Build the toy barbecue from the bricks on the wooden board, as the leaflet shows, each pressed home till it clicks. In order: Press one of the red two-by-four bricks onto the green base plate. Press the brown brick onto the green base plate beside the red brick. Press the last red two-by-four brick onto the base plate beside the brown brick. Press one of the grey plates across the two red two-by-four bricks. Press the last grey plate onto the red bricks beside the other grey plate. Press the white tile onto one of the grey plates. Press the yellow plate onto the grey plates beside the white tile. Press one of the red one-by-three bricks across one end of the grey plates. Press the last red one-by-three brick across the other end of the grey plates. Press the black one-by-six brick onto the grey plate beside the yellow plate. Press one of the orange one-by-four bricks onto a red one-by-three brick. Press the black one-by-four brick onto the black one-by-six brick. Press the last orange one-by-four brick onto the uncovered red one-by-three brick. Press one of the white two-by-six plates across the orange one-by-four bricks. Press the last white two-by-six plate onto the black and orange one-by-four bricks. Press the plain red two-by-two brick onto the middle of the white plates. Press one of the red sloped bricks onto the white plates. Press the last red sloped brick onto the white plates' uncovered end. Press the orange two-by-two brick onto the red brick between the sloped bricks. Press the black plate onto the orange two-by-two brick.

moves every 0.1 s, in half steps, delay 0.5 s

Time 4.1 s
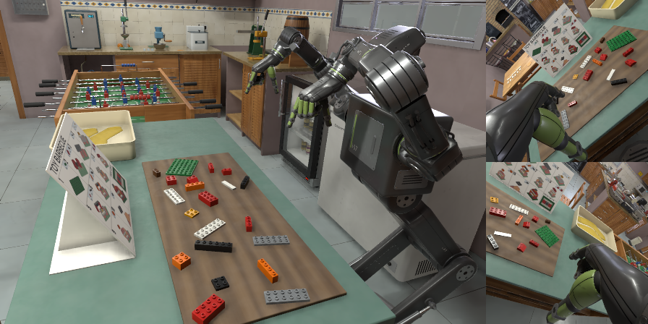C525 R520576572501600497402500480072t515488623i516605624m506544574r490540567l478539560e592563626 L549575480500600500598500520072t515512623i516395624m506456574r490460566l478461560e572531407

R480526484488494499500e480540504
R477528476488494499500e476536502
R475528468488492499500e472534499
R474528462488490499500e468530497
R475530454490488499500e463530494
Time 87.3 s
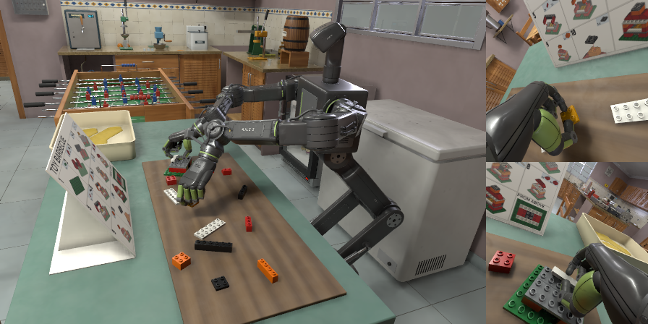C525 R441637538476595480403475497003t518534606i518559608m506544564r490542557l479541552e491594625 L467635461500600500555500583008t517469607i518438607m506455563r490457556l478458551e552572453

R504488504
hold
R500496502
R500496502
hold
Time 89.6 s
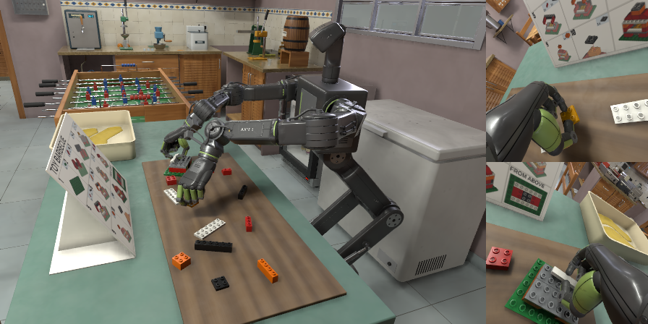C525 R441637539497600493400497504003t518533606i518558608m506544564r490542557l479541552e492590616 L467635461500600500555500583008t517469607i518438607m506455563r490457556l478458551e552572453

Ri502492495r500500499
R502506504
R502504504
hold
R502502502
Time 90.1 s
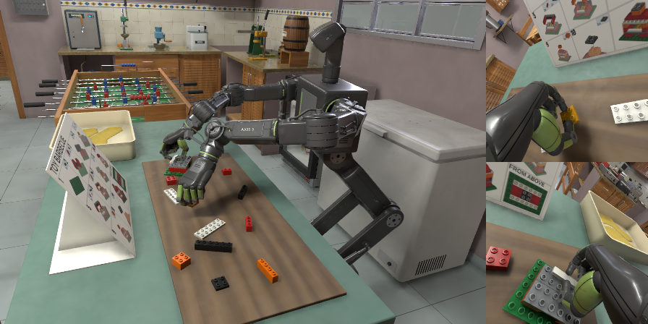C525 R440638539497600493400497504003t517534605i518559608m506545563r490543557l478542551e492590615 L467635461500600500555500583008t517469607i518438607m506455563r490457556l478458551e552572453

hold
hold
Rt500502500i501496498
R502500504t501500500i500499500
R502498504t500498500i500502500
R502494502t500495502i499504500
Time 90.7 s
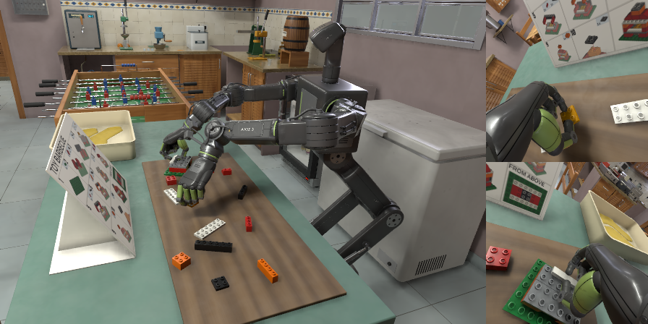C525 R440638539497600493400497504003t518534606i519559608m506545563r490543556l478542551e492590615 L467635461500600500555500583008t517469607i518438607m506455563r490457556l478458551e552572453

R502484502t499492502i499508500m500499503r500499502l500499501
R504474502500500500500t500494501i499507500m500499507r500497503l500500503e500482498
R514480503503500492500t500498499m500498507r500498506l500499504
R522490502506500481500t500500499i499501500m500499507r500499504l501497504
R528498501508500477500m500500505r500500503l501498505
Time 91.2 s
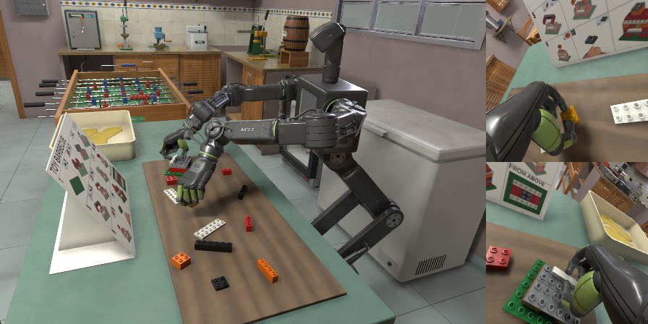C525 R440638539497600493400497504005t518533606i519560608m506545563r490543556l478542551e492590615 L467635461500600500555500583008t517469607i518438607m506455563r490457556l478458551e552572453

R526498501506500479500r500500502
R516504500503500488500m500501502r500500502
R504510504r500500502l500500502
R502516504500500498500r500500502
R502522504r500500502
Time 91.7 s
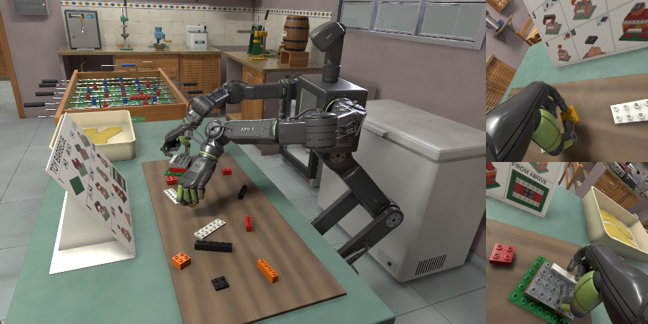C525 R444635539506600496400506504013t518527606i518567608m506543571r490540562l478540556e492587614 L467635461500600500555500583008t517469607i518438607m506455563r490457556l478458551e552571453

R502530502
R504536502i499503503r500500501
R506534501i499505505
R508528501i498506507
R510508501i498507508
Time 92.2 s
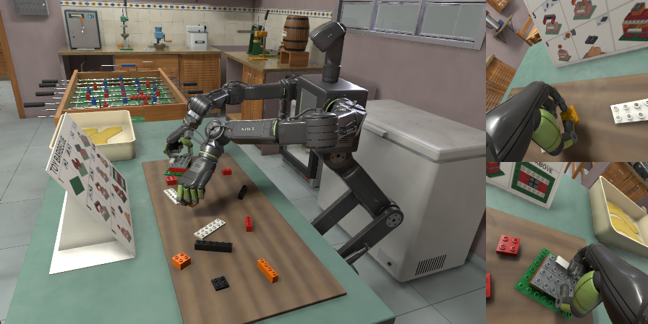C525 R447636539513599498401513505013t517527606i518565606m506544574r490540565l478539560e492588612 L467635461500600500555500583008t517469607i518438607m506455563r490457556l478458551e552571453

R510490501i498508509
R508492501i498509509
R504498504
R502502504
hold
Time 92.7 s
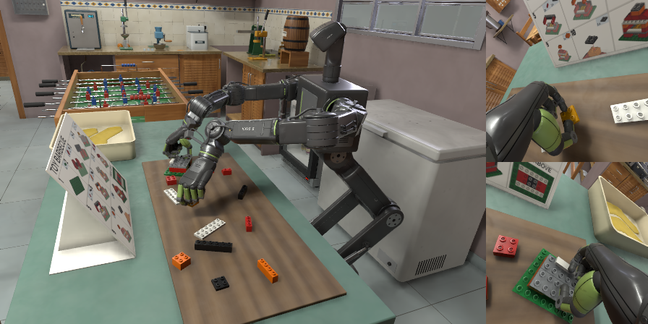C525 R446637539512599498401512505012t517527606i518563602m506544574r490540566l478539560e492589612 L467635461500600500555500583008t517469607i518438607m506455563r490457556l478458551e552571453

R500504504i499505502
R500500504i499504502
R500494504i499504501
R500490504
R500490504500500502500i500501499
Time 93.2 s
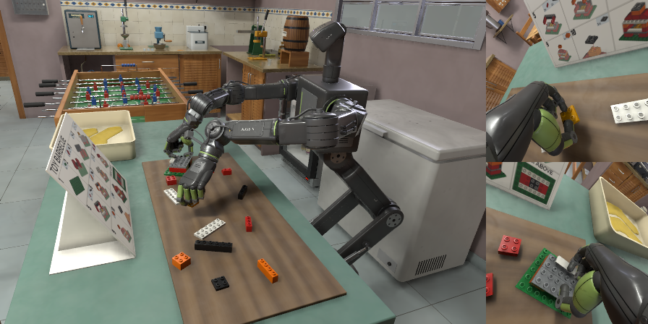C525 R447635539514599498401514504014t517527606i517568610m506544574r490540566l478539560e492587611 L467635461500600500555500583008t517469607i518438607m506455563r490457556l478458551e552571453

R502490502502500516500i501497497e498492502
R502496500503500528500i501496497e499494510
R502506500500500520500i501496498
R502514502
R500514502500500502500
R500506502
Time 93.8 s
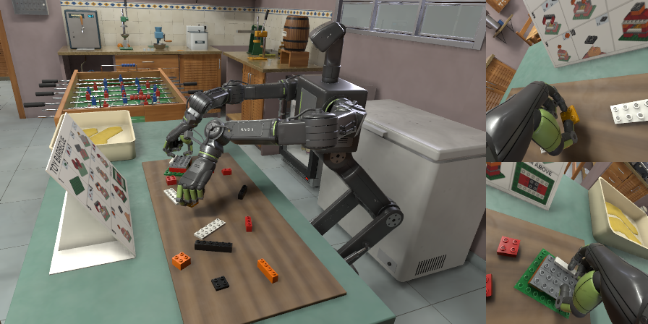C525 R447634539514599499401514505016t517527606i516572611m506544574r490540566l478539560e492587611 L467635461500600500555500583008t517469607i518438607m506455563r490457556l478458551e552571453

R504502502
R506500501
hold
R500498500
R502498500
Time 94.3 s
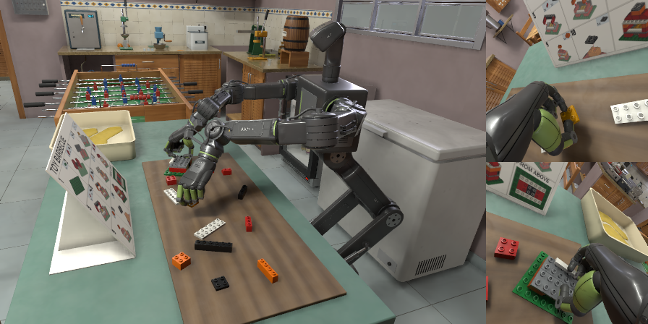C525 R446636539500600500400500505014t517527606i517567608m506544574r490540566l478539560e492587613 L467635461500600500555500583008t517469607i518438607m506455563r490457556l478458551e552571453

R506498501
R506498503i499501500
R503498508
R499498508
R496500504
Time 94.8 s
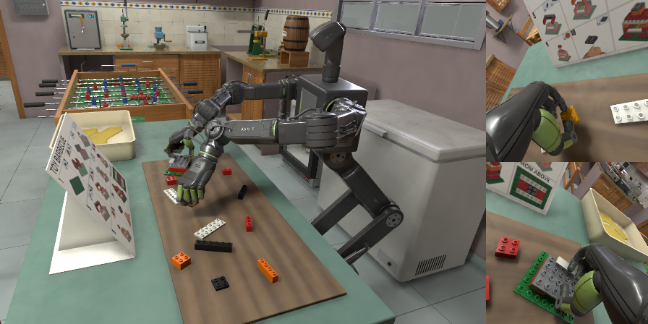C525 R446636538500600500400500505014t517527606i518567608m506544574r490540566l478539560e492588613 L467635461500600500555500583008t517469607i518438607m506455563r490457556l478458551e552571453

R500510500
R504522500
R504534500
R504544500i499501503
R508544499i499501505
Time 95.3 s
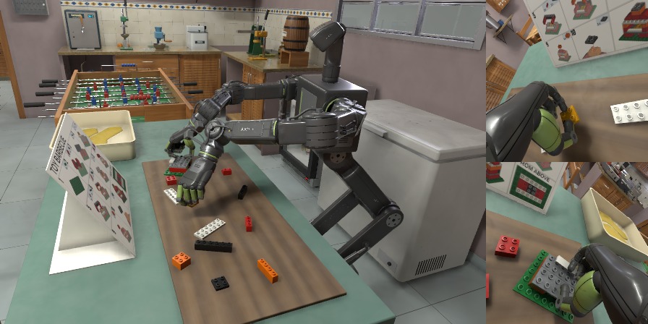C525 R447636539500600500400500505014t517527606i517567608m506544574r490540566l478539560e492588614 L467635461500600500555500583008t517469607i518438607m506455563r490457556l478458551e552571453

R510534499i498502508
R510508499e499494494
R510482499i498503509
R508482499i498504508
hold
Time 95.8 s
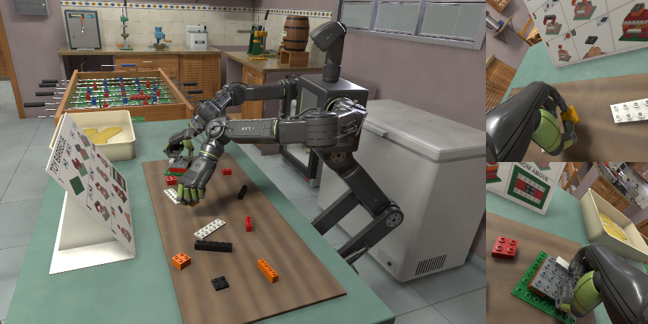C525 R446638539497600498400497505013t517527606i518566602m506544574r490540566l478539560e492589613 L467634461500600500555501583008t517469607i518438607m506455563r490457556l478458551e552571453

R504494504
Ri500501500
Ri500500499
R500496502i500499498
R500492502i501498497
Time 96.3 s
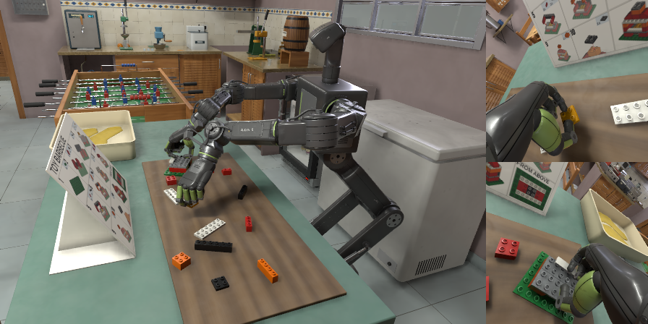C525 R447636538499600499400499505014t517527606i517568610m506544574r490540566l478539560e492587613 L467635461500600500555500583008t517469607i518438607m506455563r490457556l478458551e552572453

R502488502i501498497
R502488502
R500492504500500498500i500500499
R496498504
R496506502
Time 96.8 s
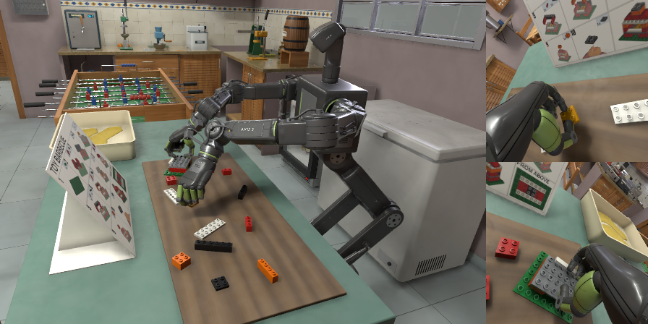C525 R447635539500600500400500505015t517527606i517569611m506544574r490540566l478539560e492587613 L467635461500600500555500583008t517469607i518438607m506455563r490457556l478458551e552572453

R500514502
R502512502
R502506504
R506500503
R508498503
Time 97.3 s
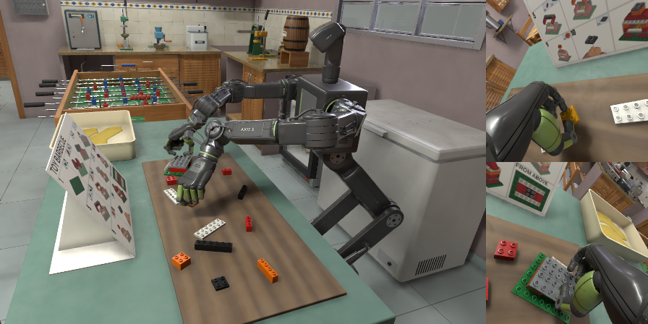C525 R446633539501600500400501505014t517527606i517567608m506544574r490540566l478539560e492586613 L467635461500600500555500583008t517469607i518438607m506455563r490457556l478458551e552572453

hold
R500498500
R502498500
hold
R505496506
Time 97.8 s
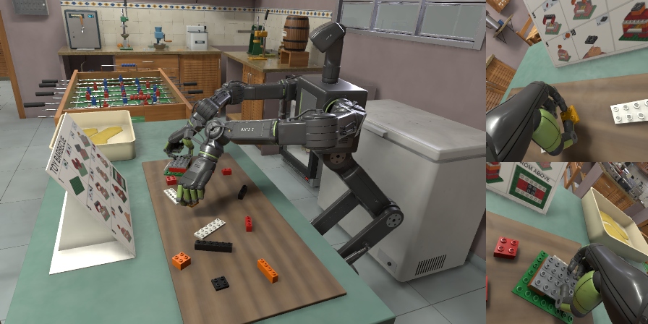C525 R446636539501600500400501505014t517527606i517567608m506544574r490540566l478539560e492587613 L467635461500600500555500583008t517469607i518438607m506455563r490457556l478458551e552572453

R505496508
R501498506
R496500504
R498512502
R502524500
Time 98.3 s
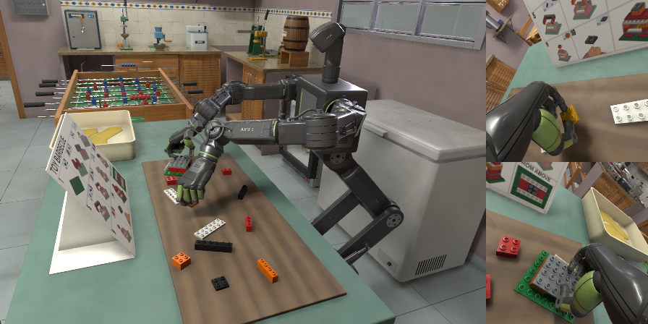C525 R447636538501600500400501505014t517527606i517567608m506544574r490540566l478539560e492588613 L467635461500600500555500583008t517469607i518438607m506455563r490457556l478458551e552572453

R504530500
R504534502
R504536502
R502530502t499499502
R502502502i500500503e500492500
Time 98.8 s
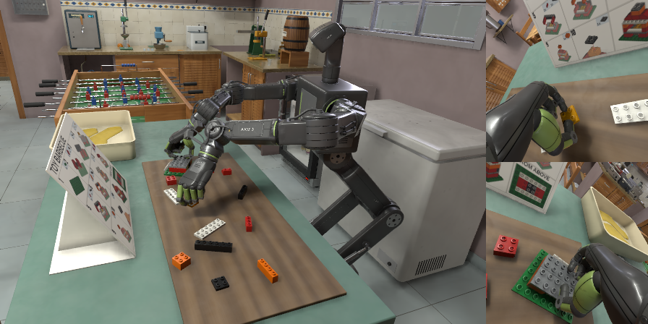C525 R447637539501600500400501505014t517527606i517567608m506544574r490540566l478539560e492588614 L467635461500600500555500583008t517469607i518438607m506455563r490457556l478458551e552572453

R504474502t499499503e498474498
R504470504e500482500 Le502498500
Rt500499500
R504490504t500500499i500500499
hold
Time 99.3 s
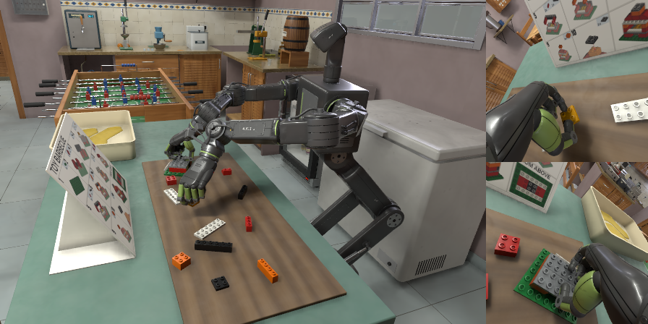C525 R447639539499600499400499505013t518528605i517567606m506544574r490540566l478539560e492590613 L467634461500600500555500583008t517469607i518438607m506455563r490457556l478458551e552572453

hold
R502494502
R502490502
R502490502
R502490502
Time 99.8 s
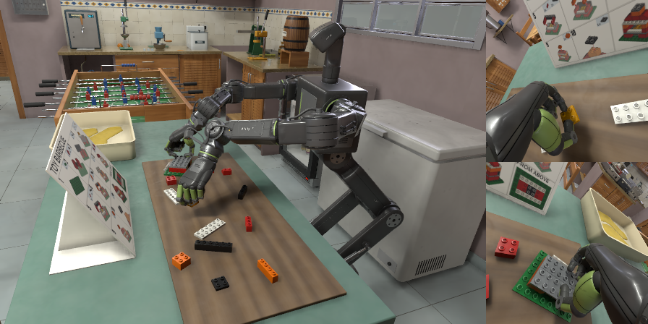C525 R447635539501600500400501505014t517526607i517567609m506544574r490540566l478539560e492586613 L467635461500600500555500583008t517469607i518438607m506455563r490457556l478458551e552571453

R502492498
R502498496502500502500
R502510498
R500520502
R500516504
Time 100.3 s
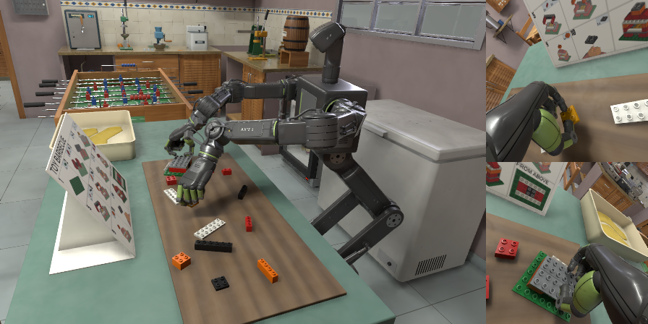C525 R447634539501600500400501505014t517527606i517567608m506544574r490540566l478539560e492586613 L467635461500600500555500583008t517469607i518438607m506455563r490457556l478458551e552571453

R500506504
R502500504
R503500506 Lt499496497i501506497
R500498504
hold
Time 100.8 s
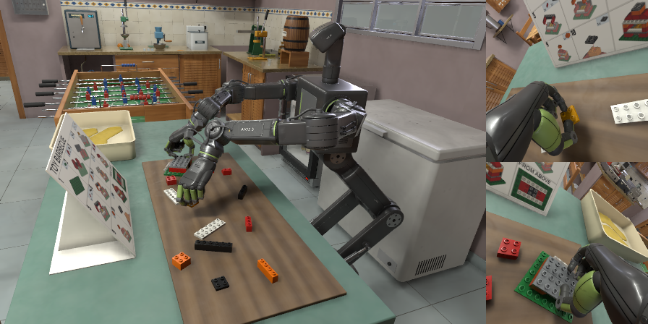C525 R447636538500600501400500505014t517527606i517567608m506544574r490540566l478539560e492587612 L467635461500600500555500583008t517469607i518438607m506455563r490457556l478458551e552571453

R504496500
R506498499
R506498503
R503498508
R499498508
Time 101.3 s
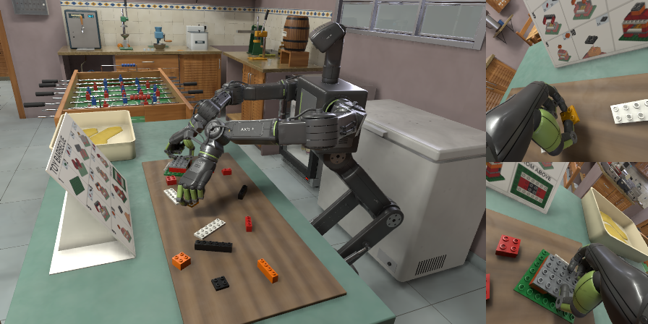C525 R447637538500600501400500505014t517527606i517567608m506544574r490540566l478539560e492588612 L467635461500600500555500583008t517469607i518438607m506455563r490457556l478458551e552571453

R496500504
R500510500
R504522500
R504530500
R504540502i500500501
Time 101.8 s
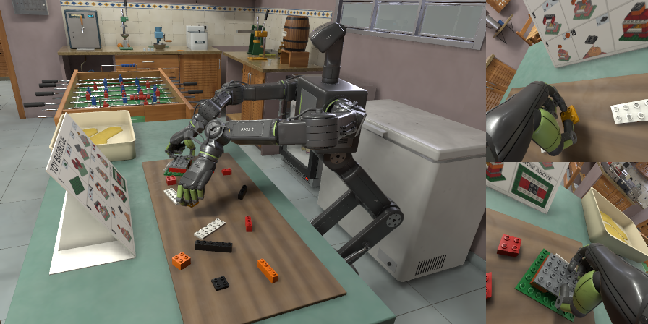C525 R447637539500600501400500505014t517527606i517567608m506544574r490540566l478539560e492588613 L467635461500600500555500583008t517469606i518438607m506455563r490457556l478458551e552571453

R502542502t500499502
R502534502
R504506502i499499503e500494504
R504480502t499498504e498478500
R504476502i500499503e498484502 Le500498500
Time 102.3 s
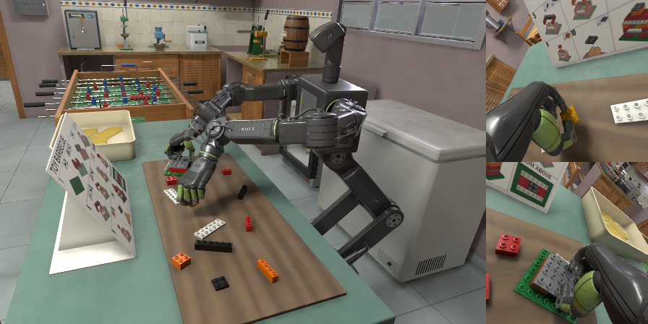C525 R447639538499600500400499505013t517527605i517567606m506544574r490540566l478539560e492589613 L467634461500600500555500583008t517469606i518438607m506455563r490457556l478458551e552571453

R506480503t500499500i500500501
Rt500500499i500500499
hold
R500496502t499496499i499505498
R498480502498496500500t498487505i498516506
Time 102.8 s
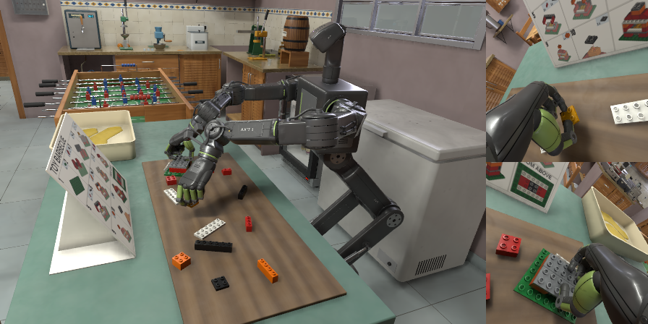C525 R447638538500600501400500505014t517527607i517567608m506544574r490540566l478539560e492587612 L466635461500600500555500583008t517469606i518438607m506455563r490457556l478458551e552572453

R498466502498490500500t498483512i498521515
R496470502500476500500t499484514 L502496504
R494482503500462500500
R490492503500448500500i500501502
R488496501500440500500
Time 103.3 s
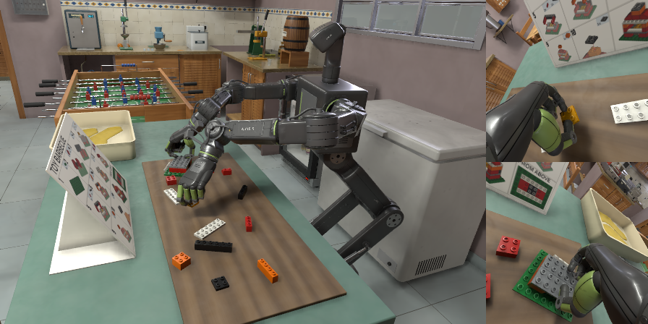C525 R447636538500600501400500505014t517526607i517567608m506544574r490540566l478539560e492587613 L467635461500600500555500583008t517469606i518438607m506455563r490457556l478458551e552571453

R486496501500436500500t500499501
R488498501500436500500e499504528
R488498501498436500500
R488498501498436500500
R488500503500436498500
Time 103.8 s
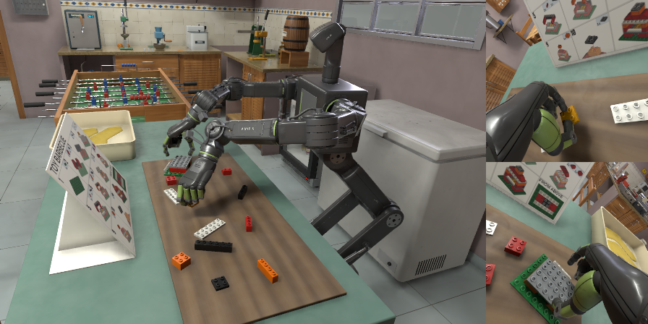C525 R445630538500600500403500476045t515506621i515589623m506544574r490540566l478539560e491585619 L467635461500600500555500583008t517469606i518438607m506455563r490457556l478458551e552571453

R488500501500436500500
R488500501500438500500
R490500503500444500500
R494502503500454500500
R496506502500464502500
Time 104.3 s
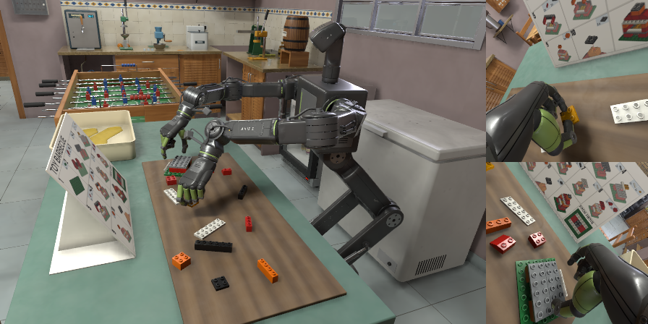C525 R441630538500600500434500425046t515505622i515589623m506544574r490540566l478539560e490587626 L467635461500600500555500583008t517469606i518438607m506455563r490457556l478458551e552571453

R498510502500476502500
R500512504500488500500
R502508504
hold
hold
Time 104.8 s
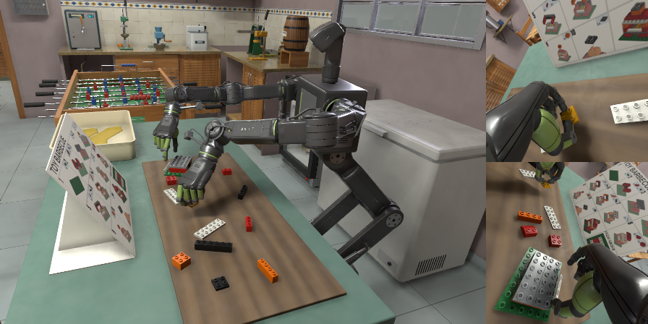C525 R438630538501600499478500402046t515505622i515589623m506544574r490540566l478539560e492590616 L467635461500600500555500583008t517469606i518438607m506455563r490457556l478458551e552571453

R497496508499500514500t500499500
R493496513499500526500
R493502513499500532500
R493510507502500534500
R494518503504500534500e497506532
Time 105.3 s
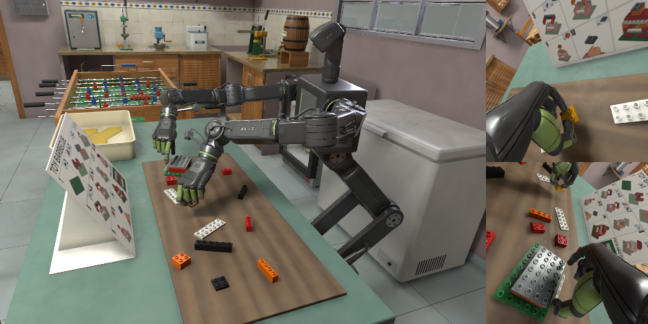C525 R437633538500600499493500400046t515505622i515589623m506544574r490540566l478539560e493590611 L467635461500600500555500583008t517469606i518438607m506455563r490457556l478458551e552571453

R498522502503500532500
R500522502501500528500
R502524502500500524500
R504520504502500516500
R506518501501500508500 Lt501496498
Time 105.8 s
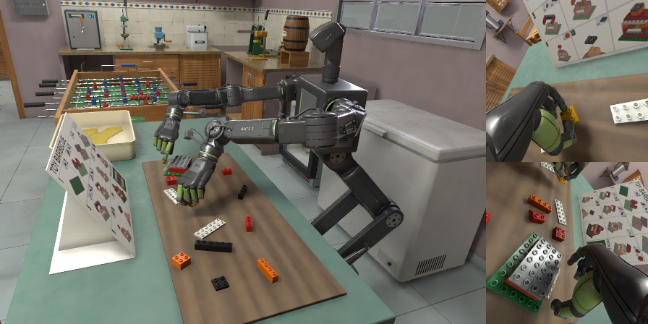C525 R434634539478597499493498400047t515505622i515589623m506544574r490540566l478539560e491594622 L467635461500600500555500583008t517469606i518438607m506455563r490457556l478458551e552571453

R504512502
R502510502
hold
R502502504t499500501 Lt501498499i501504498
Lt500500499i500503499m500501501r500501501l500501501
